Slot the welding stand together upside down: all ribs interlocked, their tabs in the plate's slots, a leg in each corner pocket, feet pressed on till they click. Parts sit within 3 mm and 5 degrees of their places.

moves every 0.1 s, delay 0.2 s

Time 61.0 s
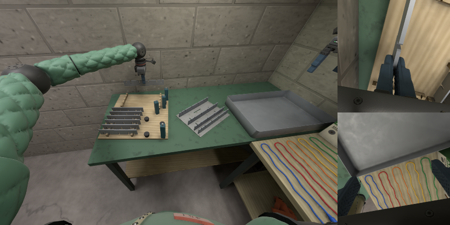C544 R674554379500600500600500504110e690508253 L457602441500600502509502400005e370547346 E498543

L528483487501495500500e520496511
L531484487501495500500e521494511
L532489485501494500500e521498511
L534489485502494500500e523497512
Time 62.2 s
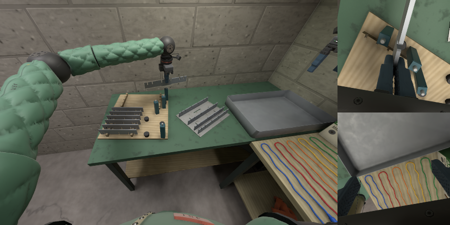C544 R674554379500600500600500504110e689508253 L499594423497600508535508407005e390541356 E498543

L549509477502492501500e545506513
L548510478502492501500e547506512
L547511478502493500500e545507510
L544513480502493500500e546510509
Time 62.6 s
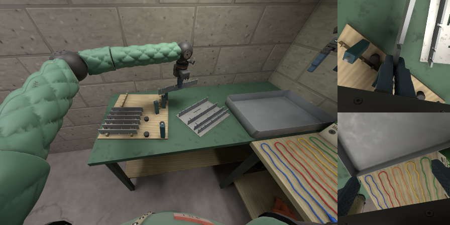C544 R674554379500600500600500504110e689507253 L519597415494599510546512412005e405542361 E498543

L540515481501494500500e543511507
L535515483501495501500
L529519485501496501500
L524517489501496500500
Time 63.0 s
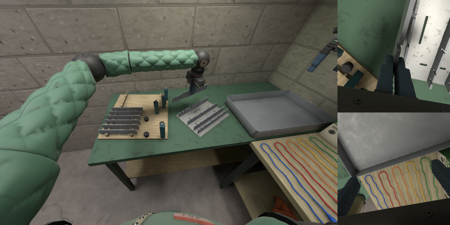C544 R673554379500600500600500504110e689507253 L538604407492599512555514418005e420544365 E498543

L517520491501497500500
L511520493501498500500
L505515496
L502511498
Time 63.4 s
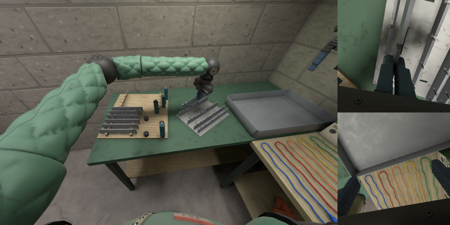C544 R673553379500600500600500504110e688506253 L549613403490599512560516421005e431549366 E498543

L500504499
L499499498500499500500
hold
L499496499
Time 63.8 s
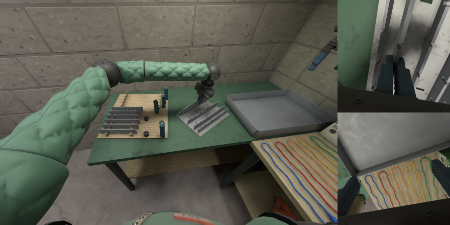C544 R673553379500600500600500504110e688506253 L551618402490599512560516422005e432551366 E498543

hold
hold
L499505499
L499514499
L499519499
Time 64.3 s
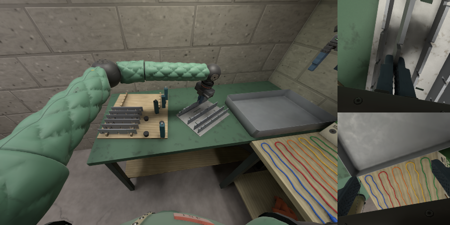C544 R673553379500600500600500504110e688507253 L551618402490599512561516422005e433552366 E498543

L499519499
L499517499
L499512499
L500508499
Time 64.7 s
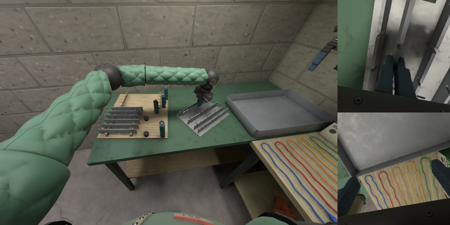C544 R673553379500600500600500504110e688506253 L551626402490599512561516422005e433557366 E498543

L500505498
L500501498
L500500497
L501500497
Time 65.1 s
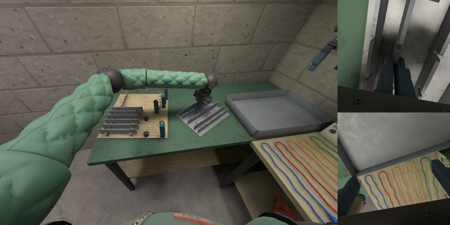C544 R673553379500600500600500504110e688507253 L551630402490599512561516422005e433559366 E498543

L501500497
L500498498497500497500e504505500
L499498499494500494500
L498499500491499493500
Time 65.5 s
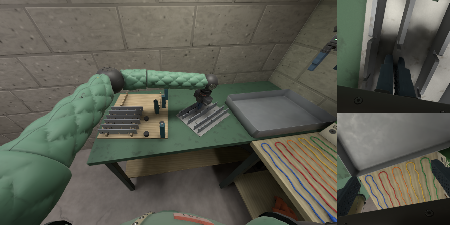C544 R673553379500600500600500504110e688506253 L551631402490599513560516422005e434559366 E498543

L497499501491500493500
L498498501494500495500
L499498500
hold
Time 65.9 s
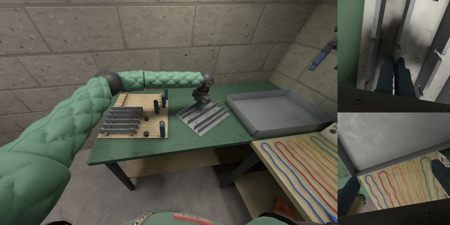C544 R673553379500600500600500504110e689507253 L551631402498600502561502421005e430563366 E498543

hold
L499499499500500500523
hold
hold
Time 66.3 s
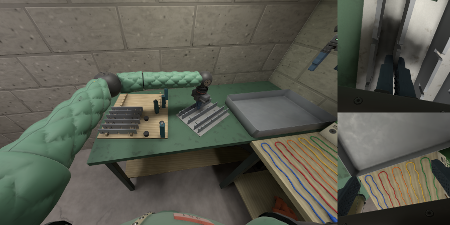C544 R673553379500600500600500504110e688507253 L551631402500600500561500421005e429564365 E498543

hold
L499493499
L499484499
L498477499
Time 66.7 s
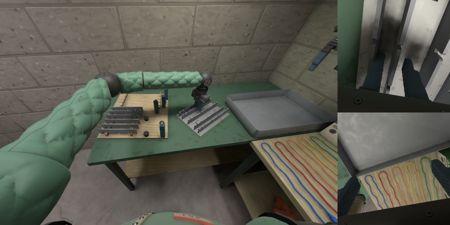C544 R673553379500600500600500504110e688506253 L550631402500600500561500421028e430564365 E498543

L495475497
L490478494500501500500e495491500
L483481492500502500500e490490500
L475483489500503500500
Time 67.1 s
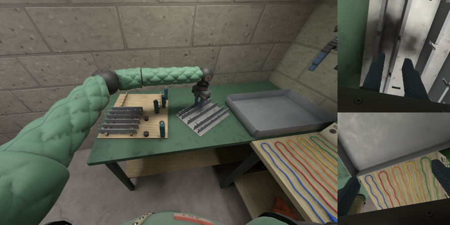C544 R673553379500600500600500504110e688507253 L549623402500600500561500421028e428561366 E498543

L468486485500504500500
L461487482500505500500
L455489479500507500500
L450491477500508500500e456496490
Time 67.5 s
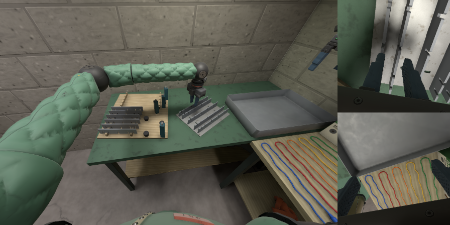C544 R673553379500600500600500504110e688506253 L539617397500600500557500418028e418557365 E498543

L449493476499508500500e455496488
L449494476499509500500
L447496475500510500500
L446496475500510500500
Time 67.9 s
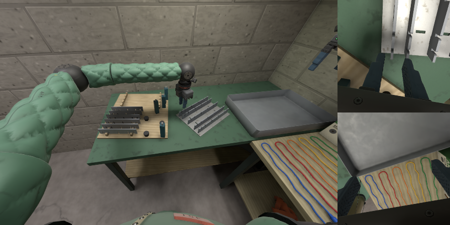C544 R673552379500600500600500504110e689506253 L519613388500600500548500412028e398553360 E498543

L447498475499510500500e453499478
L447499476499510500500
L447499476500510500500
L448501475500510501500
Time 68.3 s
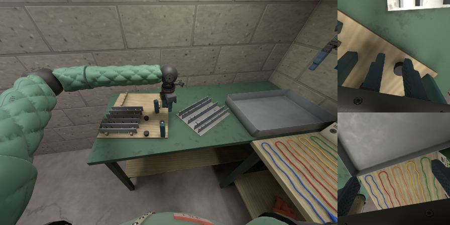C544 R674552379500600500600500504110e689507253 L495613377501600500533500406028e372553348 E498543

L447500476500510501500
L447499476499510500500e458499466
L446499476499509500500e456498462
L447499475500509500500e456498459
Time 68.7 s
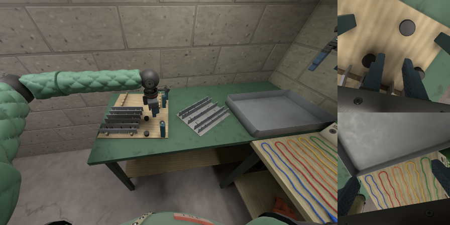C544 R674552380500600500600500504110e689507253 L477613368500600501521501402028e357554338 E498543

L447502475500508500500e460502457
L450500477500507501500e462501457
L453500478499506501500e466498458
L458503480499506500500
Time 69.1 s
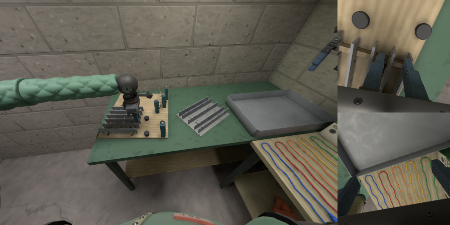C544 R674553380500600500600500504110e690507254 L456614358501600500509500400028e338554319 E498543

L467501485500504500500
L476502489
L483502493500501501500
L490502495
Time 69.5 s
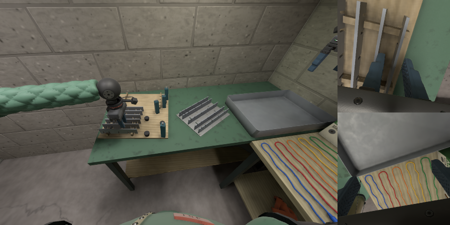C544 R675553380500600500600500504110e690507254 L440615351500600500502500400028e325553302 E498543

hold
hold
hold
L499505499
L498513499
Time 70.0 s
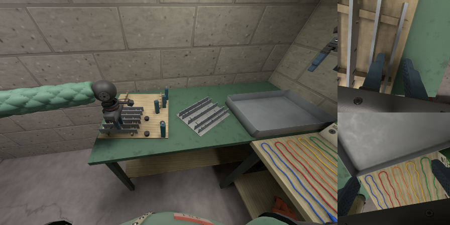C544 R675553380500600500600500504110e690507254 L437616350500600500501500400028e323554297 E498543

L498520499
L498523499
L499520499
L499514499
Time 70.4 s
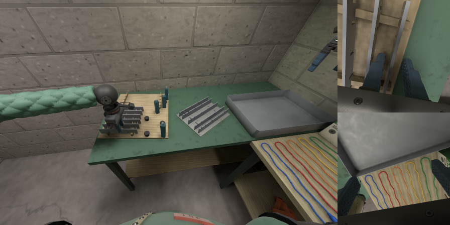C544 R674553380500600500600500504110e690507254 L437622350499600500501500400028e323556297 E498543

L499507499e501501503
hold
hold
L499499499500500499472
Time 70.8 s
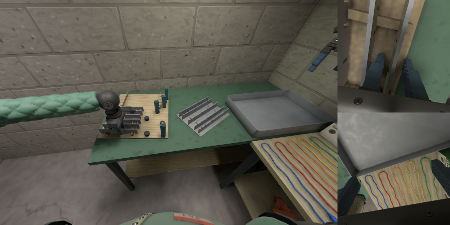C544 R675553380500600500600500504110e690507254 L436628349500600500501500400028e323558297 E498543

hold
L499499500500500500500
hold
hold
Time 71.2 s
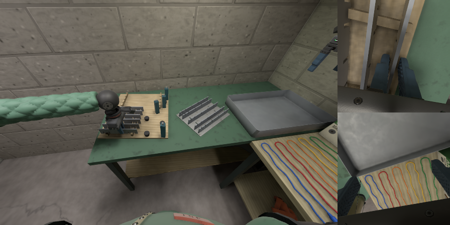C544 R674553380500600500600500504110e690507254 L436628350500600500501500400005e323558297 E498543

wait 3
L499489499
L499479499
L501468499
L503463500500502500500
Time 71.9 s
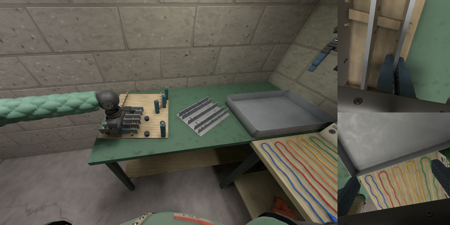C544 R675553380500600500600500504110e690507254 L436625350500600500501500400005e323557296 E498543

L506463501500503500500
L509465503500503500500e508485515
L514468505500504500500
L518471507500504500500
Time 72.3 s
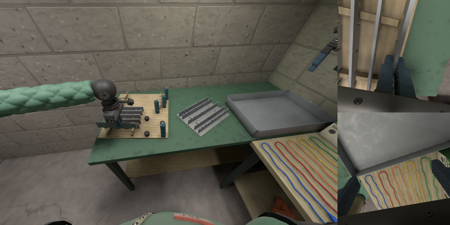C544 R675553380500600500600500504110e690507254 L438613350500600500499500400005e323553298 E498543

L522474508500504500500
L526476509500505500500
L530479510500505500500
L534482511501506500500e529491537
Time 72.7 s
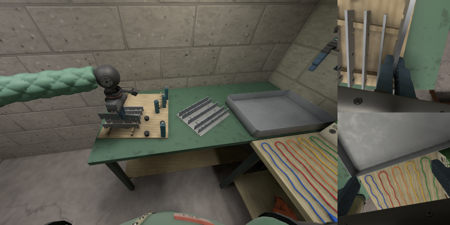C544 R675553380500600500600500504110e690507254 L445601353500600500493500400005e328547306 E498543

L538486513501506500500e535490540
L543487515500507500500e540491543
L547491517500508500500e544495544
L549493517500509500500
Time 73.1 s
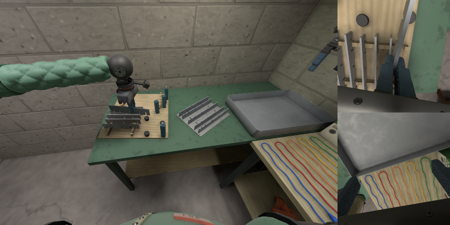C544 R674553380500600500600500504110e690507254 L459595358500600500485500401005e339544320 E498543

L551495518501509500500
L552497518501509499500
L552500518500509499500e553500536
L553502518500510500500
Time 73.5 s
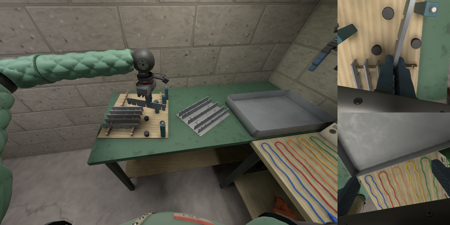C544 R674553380500600500600500504110e689507253 L482592367500600500472500404005e361542341 E498543

L551503518501510500500
L552505518501510500500
L552505519501510499500e555506525
L552505519500510499500e557505523
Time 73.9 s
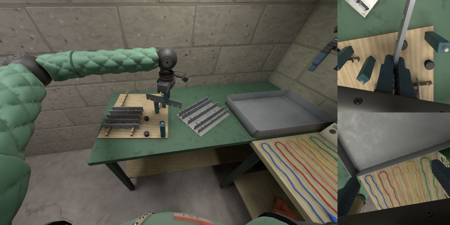C544 R674553380500600500600500504110e689507253 L504594375500600499458499409005e382542353 E498543

L551505518501510500500e557504520
L551505518501510500500e556506517
L551507518501509500500e558508515
L551505520501509500500e559508513
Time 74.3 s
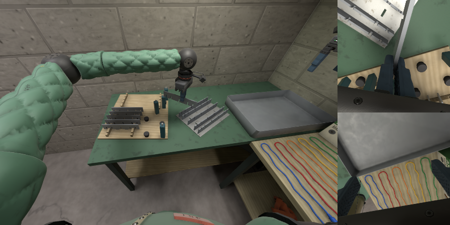C544 R674554379500600500600500504110e689507253 L523597382500600499447499415005e398544360 E498543

L552505520501509499500e558505510
L551509518501509499500
L551509518501509500500
L550508519501508500500
